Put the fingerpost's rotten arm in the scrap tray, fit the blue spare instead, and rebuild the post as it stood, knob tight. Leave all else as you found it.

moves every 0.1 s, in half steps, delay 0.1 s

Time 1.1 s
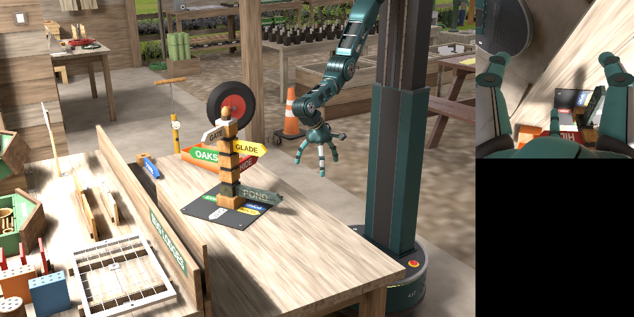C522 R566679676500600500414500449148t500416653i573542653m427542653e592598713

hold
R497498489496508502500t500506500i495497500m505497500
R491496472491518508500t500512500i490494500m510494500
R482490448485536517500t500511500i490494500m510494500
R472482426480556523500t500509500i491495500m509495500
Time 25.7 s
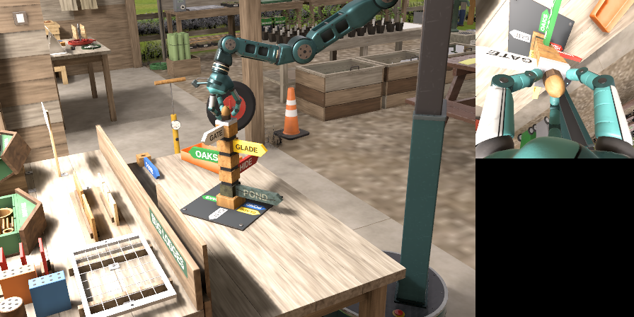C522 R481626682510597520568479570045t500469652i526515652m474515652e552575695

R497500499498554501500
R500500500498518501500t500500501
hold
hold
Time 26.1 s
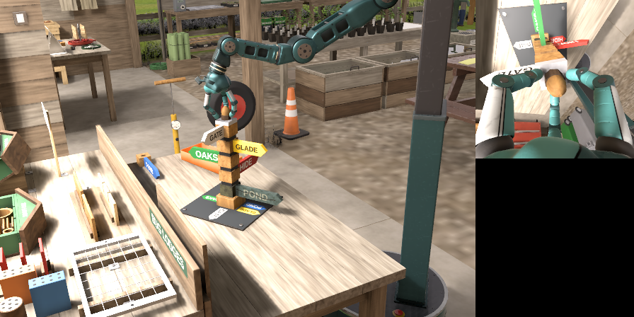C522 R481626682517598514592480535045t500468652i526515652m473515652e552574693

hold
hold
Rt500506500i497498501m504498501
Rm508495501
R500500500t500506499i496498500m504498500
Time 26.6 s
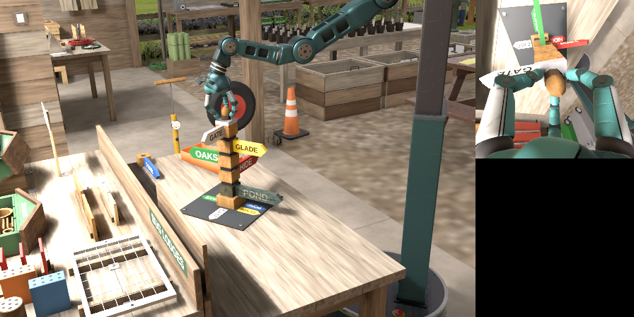C522 R481626682517598514591480535042t500471653i525515653m475515653e552575693

R500500500500498500500t500505500i495497500m505497500
R500500500500496500500t500504499i495497498m505497498
R500500500500488500500t500512495i485491493m517490492
R502500499500456500500t500518491i479488488m524486486
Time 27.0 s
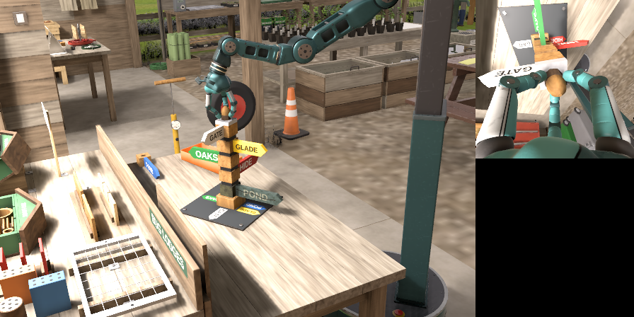C522 R481626682516598514590480537032t500476653i521512652m478512653e552575693

R504500499502424499500
R504498499500402500500t500516493i481489490m522487488
R504498500500390500500t500518492i479488488m524486487
R505498502500386500500t500520490i477487486m526485484
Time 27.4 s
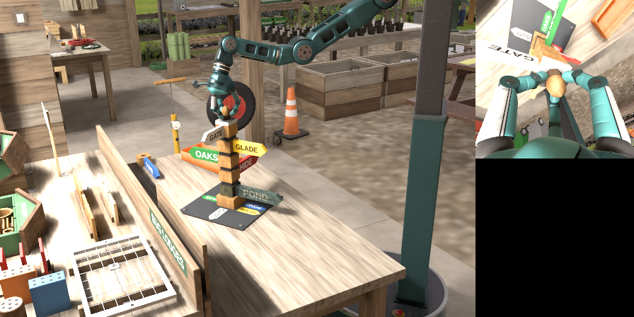C522 R481626682506598521554479582029t500477652i520511652m480512652e552576695

R505498502500386500500t500522489i474485484m529483482
R504498505500386500500t500521489i475486484m528484482
R502498506500388500500
R502498506500396500500
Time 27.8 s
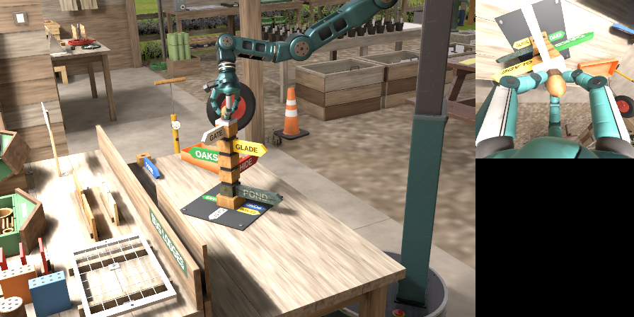C522 R482626682488598518473479594029t500477652i519511651m480512652e550573697

R502498506500410500500
R500498504500444500500
R499498503500480500500t500522489i475485484m528483482
hold
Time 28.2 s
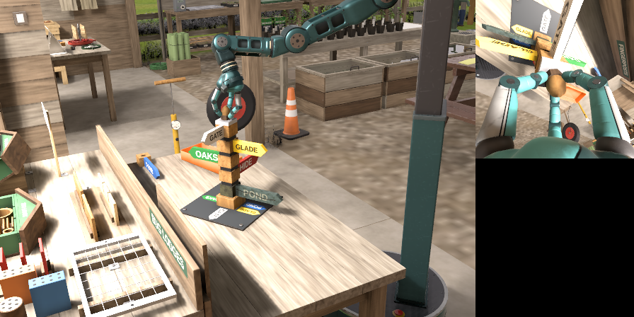C522 R482626682481598509428480567029t500478652i519511651m480512652e546566697

hold
Rt500511495i486492493m515491493
R499498503500502500500t500499500i499500500m501500500
R499500503500506500500i501500500m499500500
R499500503499514503500t500499500i501501500m499501500
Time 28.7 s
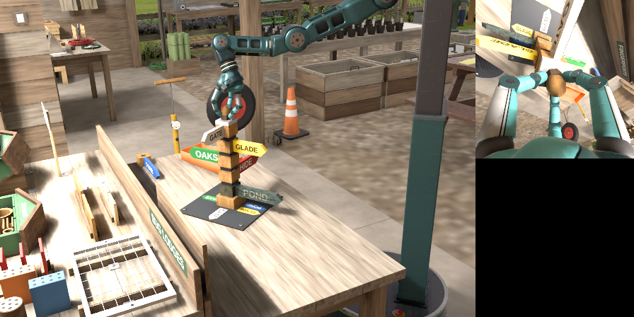C522 R482626682481598509429480567030t500476652i520511652m479512652e546565697

R498500501499544503500t500499500i502501500m499501500
R497500499500576500500t500498500m498501500
R497502497500598500500t500495500i505503500m495503500
R497502497500608500500t500494500
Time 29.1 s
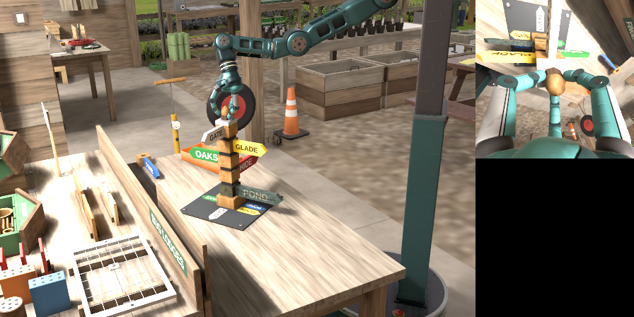C522 R482626682483598514447479582035t500474652i522513652m478513652e548569698

R497500497500614500500
R497500499500614500500t500499500i502501500
R498500501500614500500
R498500501500612500500
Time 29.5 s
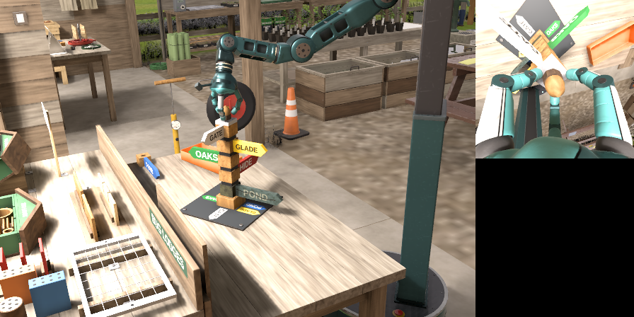C522 R481626682501597522533479592046t500468652i526515652m473515652e551575696

R496500501501604502500
R496500501501590502500
R497500499501556502500
hold
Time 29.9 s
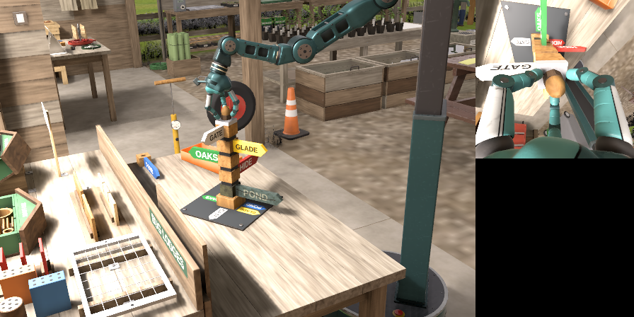C522 R481626682516598515588479543046t500469652i527515652m473515652e552575694

R502500499500502500500
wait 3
R501500502
hold
R503500501
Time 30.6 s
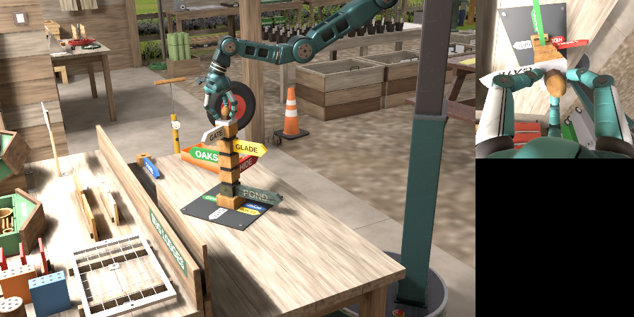C522 R481626682517598514592479535046t500469652i527515652m473515652e552574693

hold
hold
hold
Rt500505500i496498500m504498500
hold
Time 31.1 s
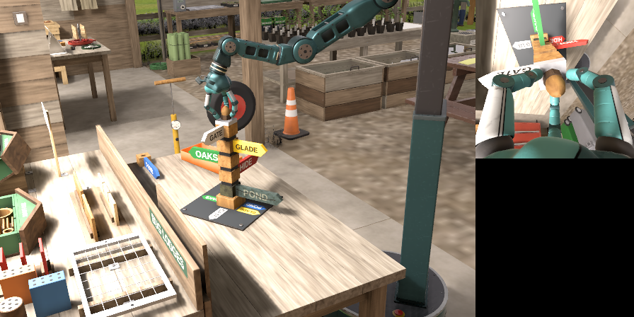C522 R481626682517598514591479535046t500469652i527515652m473515652e552575693

R500500500500498500500t500505500m504498500
R500500500500496500500t500505500i496498500m504498500
R500500500500496500500t500505500i496498500m500500499
R500500500500490500500m499500500
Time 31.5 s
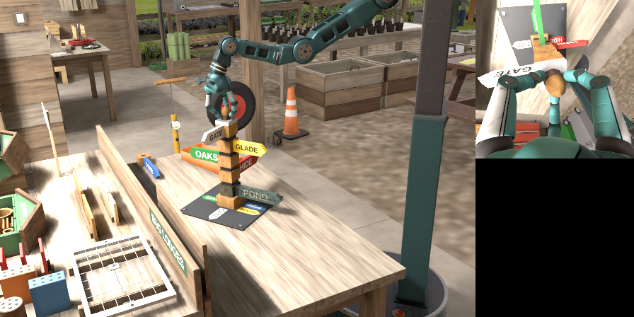C522 R481626682516598514591479536035t500475653i522513652m477513653e552575693

R501500502500458500500t500506497i494496497m509495496
R504500500499422498500t500514493i482490491m522487490
R506500498499400498500t500517492i480489489m524486488
R506500498500392500500t500520490i479488487m525486486
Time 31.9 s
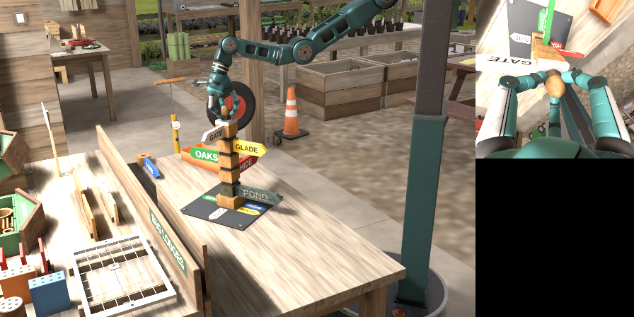C522 R481626682512597519575479562030t500477652i519511651m478512652e552576694

R506500500500388500500t500522489i476486485m527484484
R507500501500386500500t500524487i474485482m529483481
R506500504499386498500t500526485i471483479m532481478
R506500504499388498500m532481479
